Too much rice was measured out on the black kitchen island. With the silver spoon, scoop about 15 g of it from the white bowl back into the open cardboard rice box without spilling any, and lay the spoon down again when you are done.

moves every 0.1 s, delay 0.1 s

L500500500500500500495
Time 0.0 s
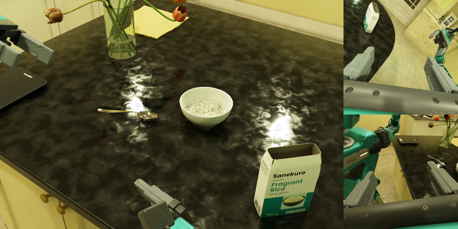C537 R481601332440524577571472564094e487645252 L439586407585533459475457413094e364631456

L501501504501500500500
L504503510502500501486
L508507521504500501500
L512512532506500502484
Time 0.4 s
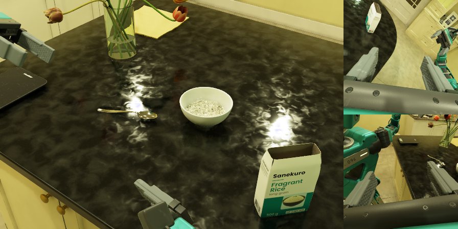C537 R481601332440524577571472564094e487645252 L439587409585534460475459412080e363631456

L513517539507500502500
L514523541508500502484
L514526540508500503500
L513528538508500503487
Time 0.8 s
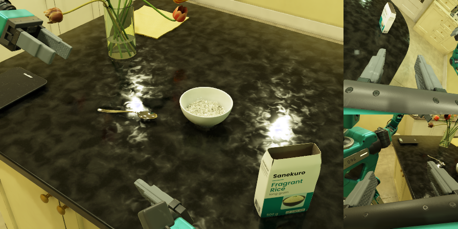C537 R481601332440524576571472564094e487645252 L445594425584540463476467409056e360634453

L513531536507500502500
L512533535507500502490e496507496
L512534535507500503500
L512536535507500503500
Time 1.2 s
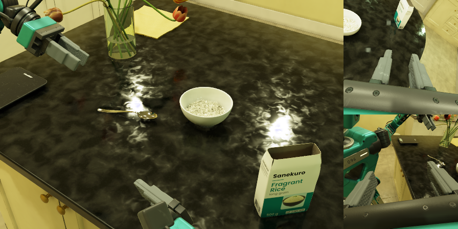C537 R481601332440524577571472564094e487645252 L451609443582548468476477406034e357637451

L511537533506500502500
L510536531506500502500
L510537530506500502500
L510538530506500503497e502503501
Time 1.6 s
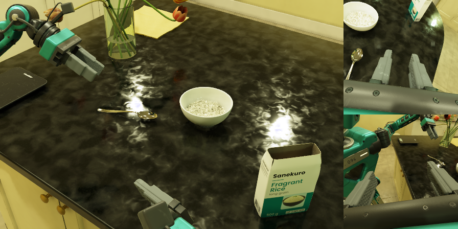C537 R481601332440524577571472564094e487645252 L456625457580554472476485404034e356637450

L510538530506500503497
L510539529506501502497
L510540528505501502500
L509538526505500502500
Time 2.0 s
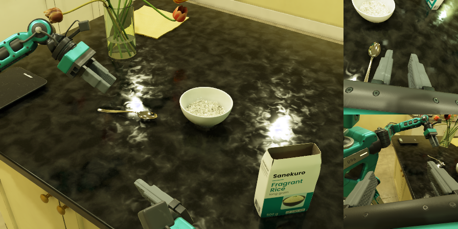C537 R481601332440524577571472564094e487645252 L460643470577558475475492404031e357638451

L508535524505500502500e508501505
L506531521504500502500e510502506
L506527518503500502500
L505525517503500501500
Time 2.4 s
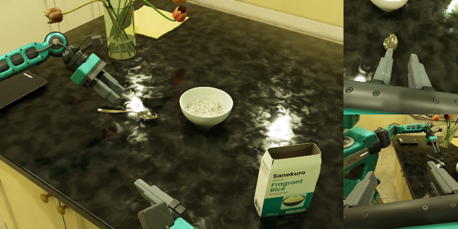C537 R481601332440524577571472564094e487645252 L463658480575562478474497403031e361638453

L504521513503500501500
L503514509502500501500
L502508505
hold
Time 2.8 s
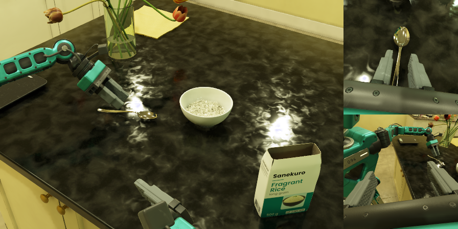C537 R481601332440524576571472564094e487645252 L465666486574564480474500403031e363637455

hold
hold
L499501500
L500503501
L500504501
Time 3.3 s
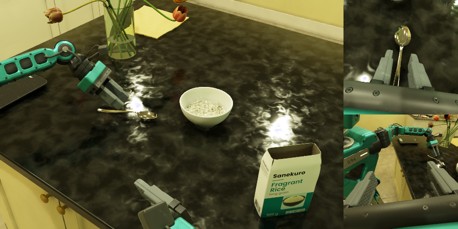C537 R481601332440524576571472564094e487645252 L465666486574564480474500403031e364637455

L500505500
L499505500
L499505500
L499505500
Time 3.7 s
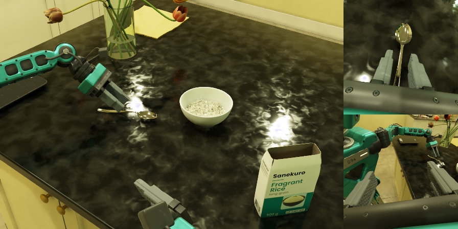C537 R481601332440524576571472564094e487645252 L465668486574564480474500403031e364637455

L500505500
L500505500
L500506500
L500506500
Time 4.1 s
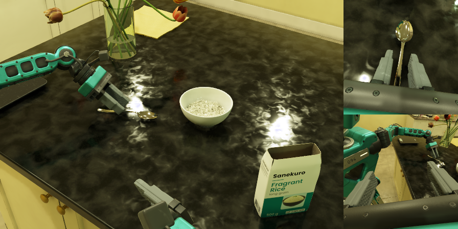C537 R481601332440524576571472564094e487645252 L465671486574564480474500403031e363637455

L500505500
L500505500
L500505500
L500505500
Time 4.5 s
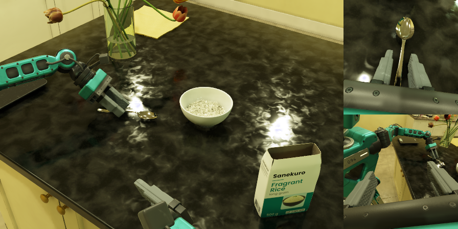C537 R481601332440524576571472564094e487645252 L465673486574564480474500403031e363638455

L500505500
L500505500
L500507500
L500501500
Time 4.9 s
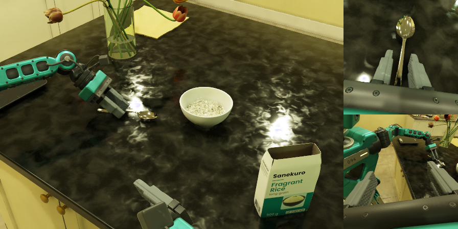C537 R481601332440524576571471564094e487645252 L465674486575563480474500403031e363638455

hold
hold
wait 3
L500501500500500500469
hold
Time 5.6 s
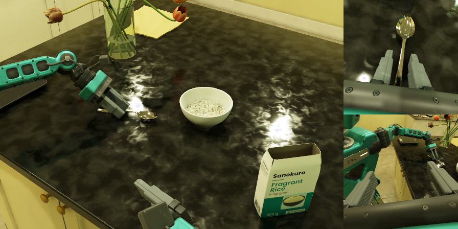C537 R481601332440524576571472564094e487645252 L465674486574564480474500403031e363638455

hold
hold
hold
hold
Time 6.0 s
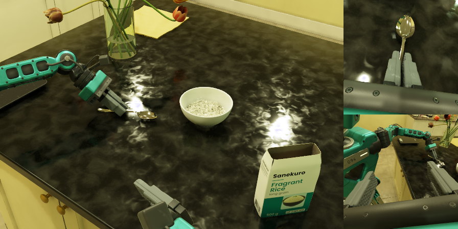C537 R481601332440524576571471564094e487645252 L465674486574564480474500403008e363638455

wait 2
L501497500
L501492500
L503482499500499501500
L506474498501498503500
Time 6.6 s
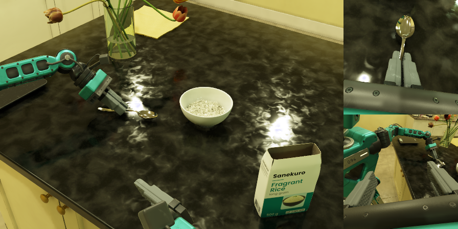C537 R481601332440524576571472564094e487645252 L465673486574564480474500403008e363637455

L511468497502496505500
L514465495501494506500
L518465494501492507500
L521467494502491508500e525492511
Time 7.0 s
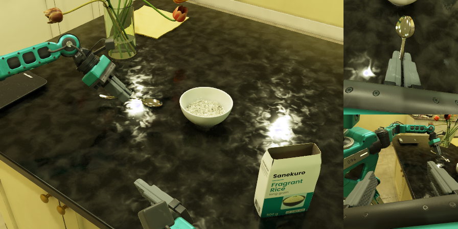C537 R481601332440524576571472564094e487645252 L469659485570569485480500402008e367633457

L522471494502491509500
L523475494501491509500
L523482494500490510500
L524486494500490509500
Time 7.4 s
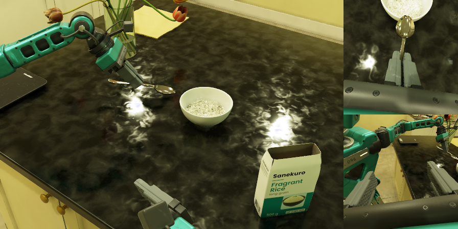C537 R481601332440524576571472564094e487645252 L477648482563578495492500400008e379628462

L525490494500491509500
L525494494500491509500
L524499494500491509500
L522503495500492508500
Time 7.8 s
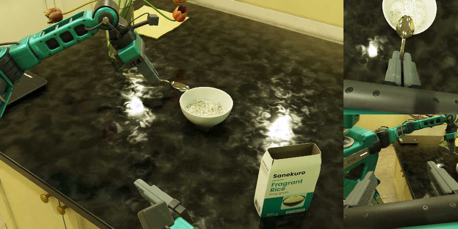C537 R481601332440524576571472564094e487645252 L489642480549587504508500400008e396624465

L517505496500494506500
L511505498499496504500
L505503499
hold
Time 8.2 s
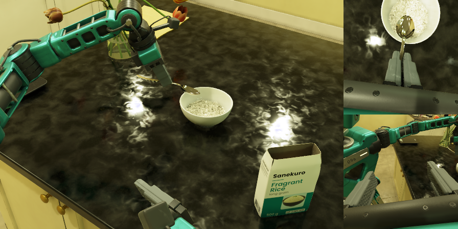C537 R481601332440524576571472564094e487645252 L497644478540591507517500402008e408622465

hold
hold
L501503500500500504500
L502506500499500509500
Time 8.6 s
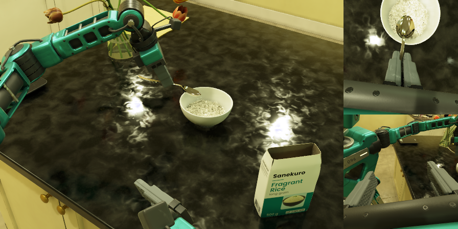C537 R481601332440524576571472564094e487645252 L497644478539592507518500402008e408622465

L504510500498500513500
L504512500498499515500
L504513500499499513500
L504512501499500509500
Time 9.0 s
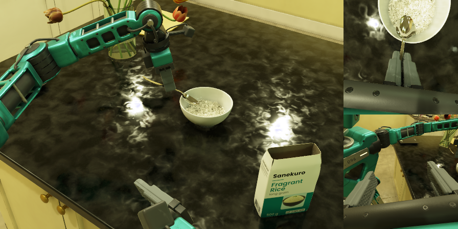C537 R481601332440524576571472564094e487645252 L499649478520598504518500402008e418620463

L504512501500500505500
L504511501
L506510502501500498500
L508510502500500496500
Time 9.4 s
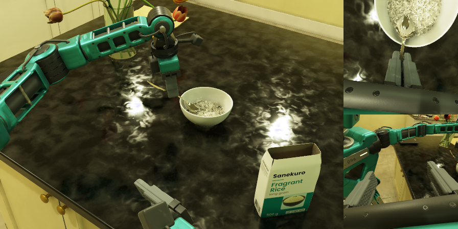C537 R481601332440524576571472564094e487645252 L500653478514599504518501402008e424621461

L508509503501500494500
L508506503501500493500
L509504503501500495500
L511502503
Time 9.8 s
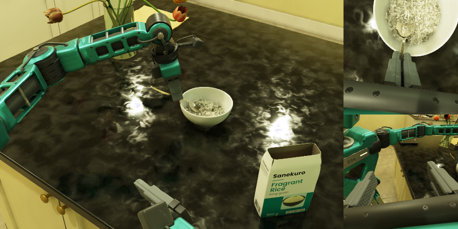C537 R481601332440524576571472564094e487645252 L504657479523597505518501402008e422622462

L513501503500500499500
L512500503
L511500503500500498500
L511499502501500495500
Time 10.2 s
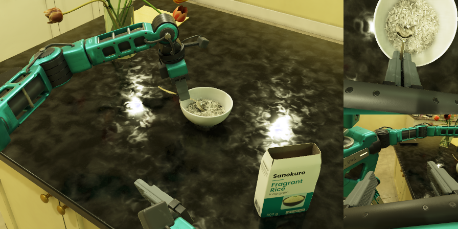C537 R481601332440524576571472564094e487645252 L509657481524597505518501402008e426622461

L508499501502500492500
L503499501502500489500
L500499501502500488500
L499498500502500487500
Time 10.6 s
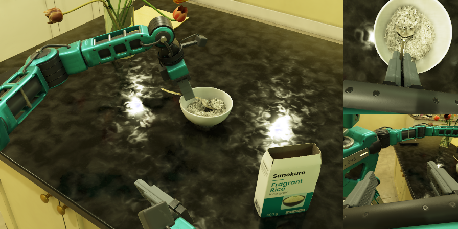C537 R481601332440524576571472564094e487645252 L512657482537593508519501402008e423623462

L498498499502500486500
L497498499502500484500
L497498500502500483500
L496497500502500484500
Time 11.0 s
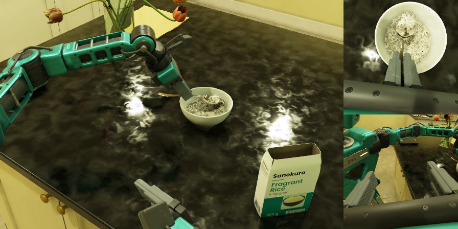C537 R481601332440524576571472564094e487645252 L511656481557582512519501402008e410626465

L495496499502500484500
L495494499503500484500
L494493499503501483500
L494492498502501483500
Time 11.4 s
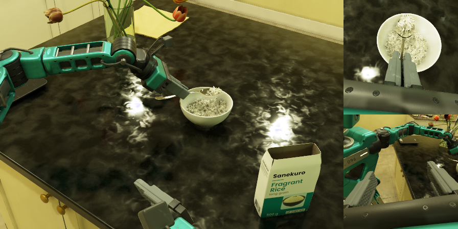C537 R481601332440524576571472564094e487645252 L509654481575565515519501402008e397627465

L496490494502501486500
L501487490501502491500
L507483484501503496500
L511481479500504500500
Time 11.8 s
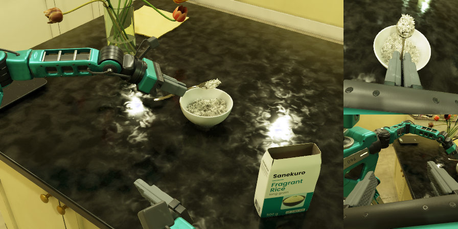C537 R481601332440524576571472564094e487645252 L508649478585550515517500401008e388626465

L514480473500505502500
L515480470500505502500
L516480469500505502500
L517481468500506502500
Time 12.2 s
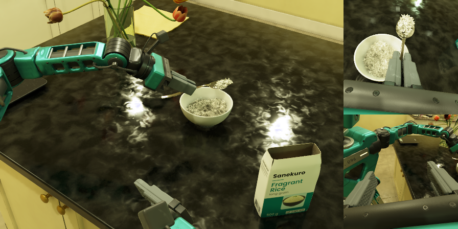C537 R481601332440524576571472564094e487645252 L515641466585552508510500400008e395626465

L517483468500506502500
Re500500499 L516484468500506502500e525494499
L516486468500506502500
L516486468500506502500
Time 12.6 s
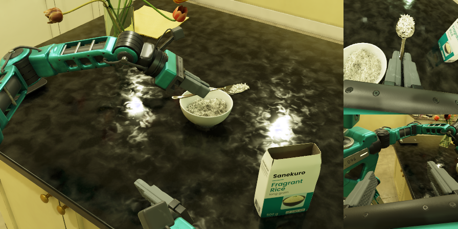C537 R481601332440524576571472564094e487645252 L521634454584555502502500400008e406625465

L515489468500506502500
L515489468500506502500
L515490468500506502500
L515492468500506502500
